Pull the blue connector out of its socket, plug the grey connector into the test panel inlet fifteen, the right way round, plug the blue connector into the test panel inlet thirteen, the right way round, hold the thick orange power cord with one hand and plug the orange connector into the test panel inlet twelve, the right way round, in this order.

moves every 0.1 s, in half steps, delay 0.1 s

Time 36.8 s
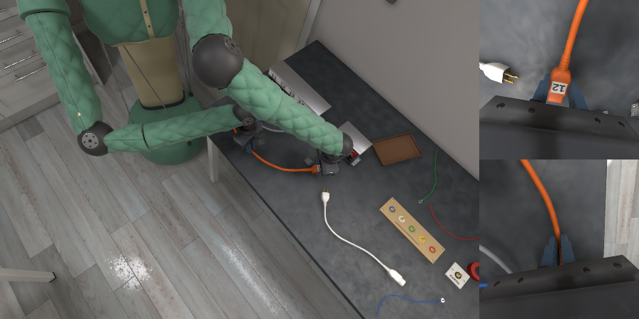C566 R531761374518597483430500428009e396721364 L597760355500600500492500600033e496629370

R461440510 L466406552500488500500e465442505
R445460513500502500500 L448432582500482500500e460454504
R436482519 L434470602500476500500e464470503
R436496521 L429494613501474502500e471480502
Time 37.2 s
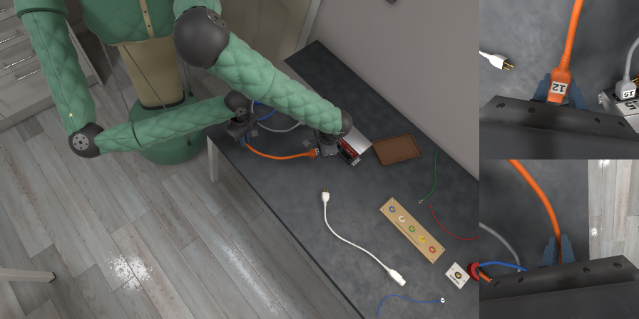C566 R522752377519597482430500429009e392718361 L589745367501600499483501599033e488614372

R439498524 L428498615501474502500e473482503
R442500524 L427498617501476502500e476482503
R448500526 L427496614501476502500e480488503
R450498529500502500500 L425496618501476502500e483486503
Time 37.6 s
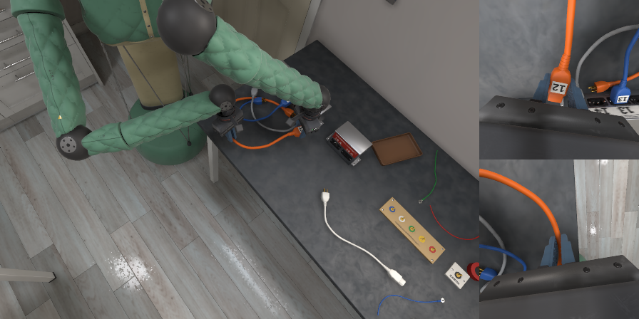C566 R510752381518597482430500429009e382721360 L574745391501600499464501593033e481607373

R454498529 L425496615501476502500e488492503
R458498531 L425496615501478502500e492494503
R462498533 L427500617504478502500e497500499
R470506535 L434508614504478502500
